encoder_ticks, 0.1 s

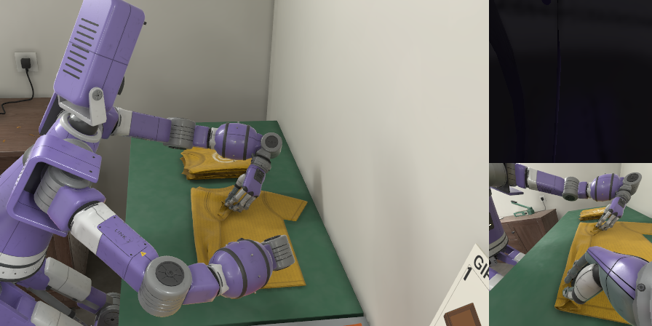R joints 93 45 -70 80 121 -93 -40, 417 -163 35, -67 0 -75, 6 100 -6, 8, tips 15 35 124, 21 58 125, 4 59 125, -12 59 122. L joints 95 25 -54 45 106 -110 -54, 494 155 36, -67 0 -75, -1 100 0, 9, tips 15 -35 124, 21 -58 125, 4 -59 125, -12 -59 122. Torso joints 339. Base. Camera 304 -1241 985, 14 86 -50, 99 -14 4
3105,2564,1252,2956,3420,992,1589,8,15,35,124,21,58,125,4,59,125,-12,59,122,3126,2328,1429,2558,3250,791,1436,9,15,-35,124,21,-58,125,4,-59,125,-12,-59,122,339,0,0,2048

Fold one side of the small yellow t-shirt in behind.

3105,2564,1253,2953,3420,989,1586,19,15,28,124,21,65,125,4,65,125,-12,65,122,3127,2329,1429,2554,3249,789,1433,18,15,-29,124,21,-64,125,4,-65,125,-12,-65,122,339,0,0,2048
